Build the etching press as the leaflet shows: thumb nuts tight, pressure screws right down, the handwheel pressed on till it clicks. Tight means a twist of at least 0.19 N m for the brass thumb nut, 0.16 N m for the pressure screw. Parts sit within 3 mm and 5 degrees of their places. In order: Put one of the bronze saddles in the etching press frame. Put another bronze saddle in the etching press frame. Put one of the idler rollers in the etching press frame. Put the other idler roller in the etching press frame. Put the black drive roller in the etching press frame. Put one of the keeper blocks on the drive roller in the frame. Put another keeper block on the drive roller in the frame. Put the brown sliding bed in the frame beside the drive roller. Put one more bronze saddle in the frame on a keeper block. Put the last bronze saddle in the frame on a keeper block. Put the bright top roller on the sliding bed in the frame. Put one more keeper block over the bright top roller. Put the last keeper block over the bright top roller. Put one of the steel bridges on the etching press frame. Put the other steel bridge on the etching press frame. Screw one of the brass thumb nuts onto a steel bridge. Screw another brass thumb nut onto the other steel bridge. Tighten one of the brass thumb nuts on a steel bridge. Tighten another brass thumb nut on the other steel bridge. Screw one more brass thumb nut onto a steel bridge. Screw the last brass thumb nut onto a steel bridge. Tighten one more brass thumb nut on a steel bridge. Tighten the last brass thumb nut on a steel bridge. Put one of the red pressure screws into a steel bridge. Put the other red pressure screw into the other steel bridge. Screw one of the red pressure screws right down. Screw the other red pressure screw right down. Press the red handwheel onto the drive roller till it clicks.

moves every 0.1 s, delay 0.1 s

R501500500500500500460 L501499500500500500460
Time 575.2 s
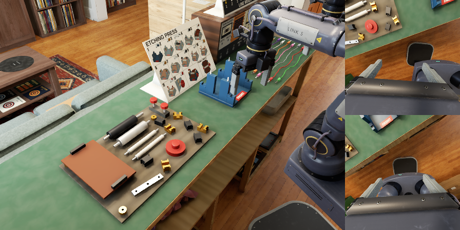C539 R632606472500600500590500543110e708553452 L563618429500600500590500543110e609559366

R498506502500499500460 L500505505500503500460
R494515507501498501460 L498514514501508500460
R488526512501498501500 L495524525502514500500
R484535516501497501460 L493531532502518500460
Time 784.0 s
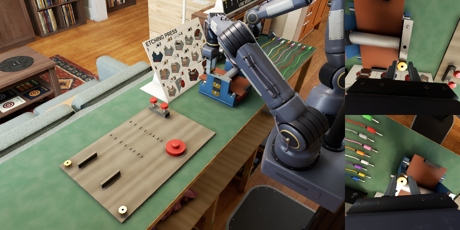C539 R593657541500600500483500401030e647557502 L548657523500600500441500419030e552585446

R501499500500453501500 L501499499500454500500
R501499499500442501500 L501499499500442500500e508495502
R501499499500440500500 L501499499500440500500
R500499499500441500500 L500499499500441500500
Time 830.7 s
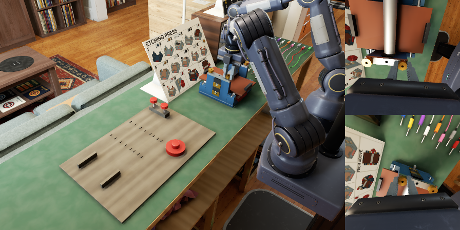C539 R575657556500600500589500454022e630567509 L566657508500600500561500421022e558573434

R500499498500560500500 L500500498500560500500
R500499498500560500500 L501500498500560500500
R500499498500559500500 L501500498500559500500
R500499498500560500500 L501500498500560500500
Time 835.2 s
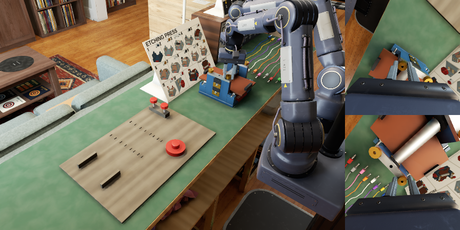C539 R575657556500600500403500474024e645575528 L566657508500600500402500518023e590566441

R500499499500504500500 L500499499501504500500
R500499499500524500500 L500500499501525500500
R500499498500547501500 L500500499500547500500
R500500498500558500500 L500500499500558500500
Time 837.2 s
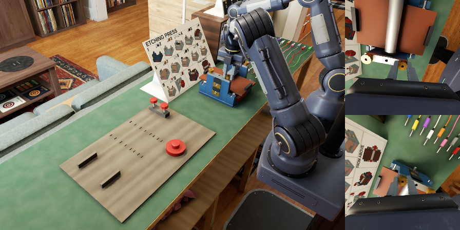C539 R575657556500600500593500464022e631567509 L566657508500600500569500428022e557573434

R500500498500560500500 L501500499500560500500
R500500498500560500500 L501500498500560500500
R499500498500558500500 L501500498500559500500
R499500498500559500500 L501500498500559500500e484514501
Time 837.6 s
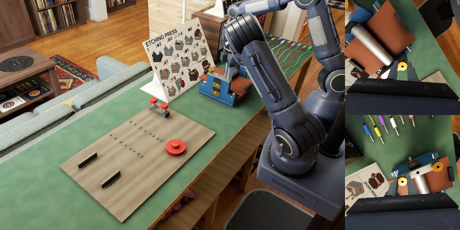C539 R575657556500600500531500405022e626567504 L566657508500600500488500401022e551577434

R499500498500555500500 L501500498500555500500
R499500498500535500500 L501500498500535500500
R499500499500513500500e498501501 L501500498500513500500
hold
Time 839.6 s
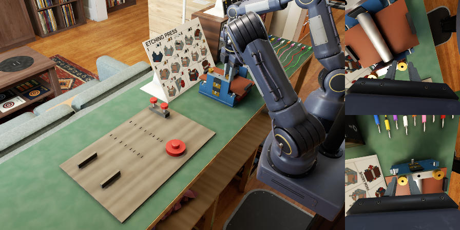C539 R575657556500600500585499447030e631567510 L566657508500600500555500416030e558573434

R500499499500441500500 L501499499500441500500
R500499499500441501500 L501499499500441500500
R501499499500441501500 L500499499500441500500
R501500499500441500500 L500499499500441500500
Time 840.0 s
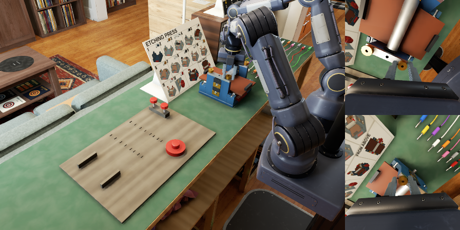C539 R575657556500600500595500533030e636568515 L566657508500600500599500490030e565569435

R500500498500441499500 L500500499500441500500
R500499499500441500500 L500500499500441500500
R500499499500440500500 L501499499500440500500e513497504
R501499499500439500500 L501499499500440500500
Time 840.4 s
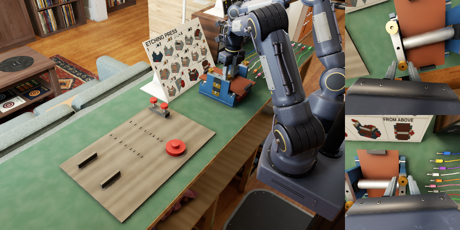C539 R575657556500600500536500593030e639570519 L565657508500600500572500569030e571567436

R500500498500439500500 L500500498500439500500
R500499499500440500500 L500500498500439500500
R500499499500441500500 L501499499500441500500
R501499499500440500500 L500499499500440500500
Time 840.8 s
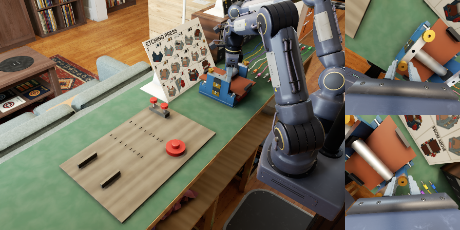C539 R575657556500600500450500587030e641572523 L566657508500600500491500600030e579566438

R501500498500441500500 L500499499500441500500
R500499498500441501500 L500499499500441500500
R500499499500441501500 L500499499500441501500
R500499499500444500470 L500499498500444501470
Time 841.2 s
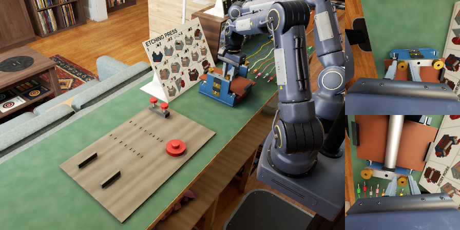C539 R575657556500600500401500517030e644575527 L565657508500600500417500556030e587565440

R500499499501465500500 L501500498500465500500
R500499499501487500500 L500500498500487500500
R501499498500498500500
R500499498
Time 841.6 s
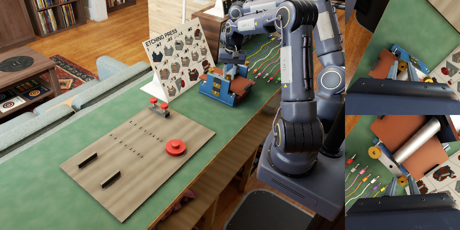C539 R575657556500600500403500474024e645575528 L566657508500600500401500517023e590566441

hold
R500499498500504500500 L500499499501504500500
R500499498500524500500 L500499499501525500500
R500499498500547500500 L500499499500547500500
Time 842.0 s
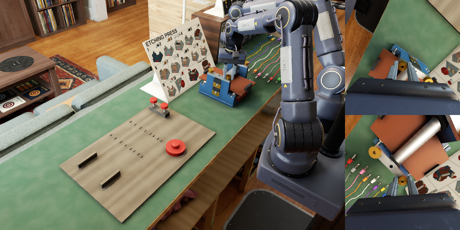C539 R575657556500600500402500480024e645575528 L566657508500600500403500523023e588565440

R500499498500558500500 L500499499500558500500
R500499498500560500500 L500499499500560500500
R500499498500560500500 L500499499500560500500
R500499498500560500500 L500499499500560499500
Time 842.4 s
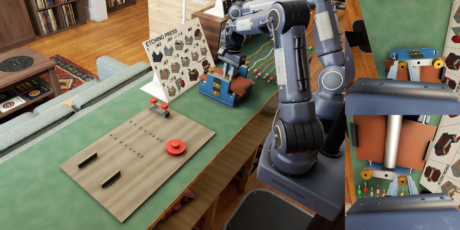C539 R575657556500600500420500559024e642572524 L566657508499600500452500588023e581566438

R500499498500561500500 L501499498500561499500
R499499498500559500500 L501499498500559500500
R499499498500559500500 L501499498500559500500
R500499498500559500500 L501499498500559499500
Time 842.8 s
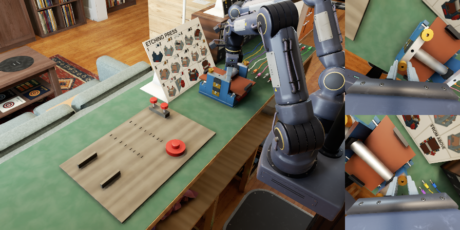C539 R575657556500600500495500600024e639570520 L566657508499600500538500593023e573567437

R500499498500561500500 L501499498500561499500
R500499499500560500500 L501499498500559500500
R500499499500559500500 L500499498500559500500
R500499499500559500500 L500499498500559500500
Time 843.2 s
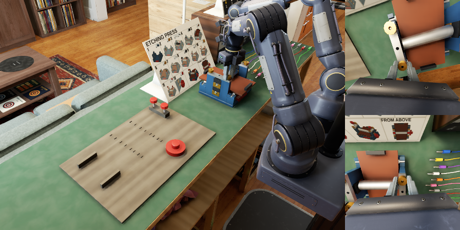C539 R575657556500600500575500566024e636568515 L566657508500600500596500529023e566569435

R500499499500559500500 L500499498500559500500
R500499499500559500500 L500499498500559500500
R500499499500559500500 L500500499500559500500
R500500499500559499500 L501500499500559500500
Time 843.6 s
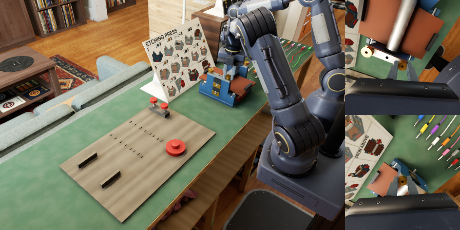C539 R575657556500600500599500485024e632567511 L566657508500600500584500445022e559572434

R500500499500560499500 L501500499500561500500
R500500499500559500500 L501500499500560500500
R500500499501560500500 L501500498500560500500e482513500
R500500499501560500500 L501500498500559500500
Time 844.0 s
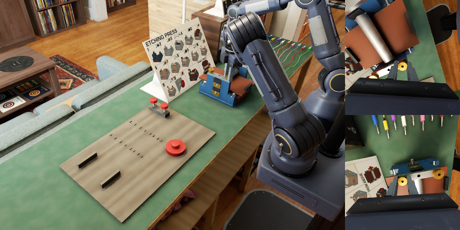C539 R575657556500600499552500414023e627567506 L565657508500600500510500401022e552576434

R500500498500560500500 L501500498499560500500
R500500498500556500500 L501500498499556500500
R500499498500535500500 L501500498500535500500
R500499498500513500500 L501500498500513500500
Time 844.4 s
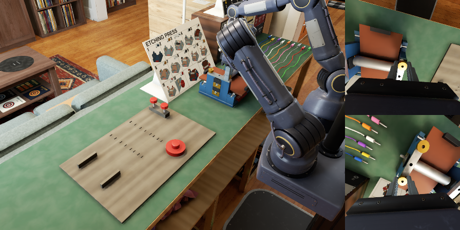C539 R575657556500600500472500404023e623567501 L565657508500600500434500425022e547580434

hold
hold
R500499498500499500515 L501500498500499500515
R500499498500499500507 L501500498500499500508
hold
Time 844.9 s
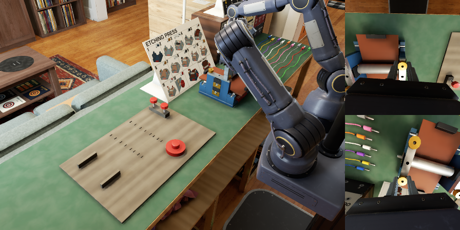C539 R575657556500600500467500406023e622567501 L565657508500600500431500428022e547580434

hold
R501500499500495500500 L500499499500496500500
R501500500500475500500 L500499499500475500500
R501499500500454500500 L500499499500453500500
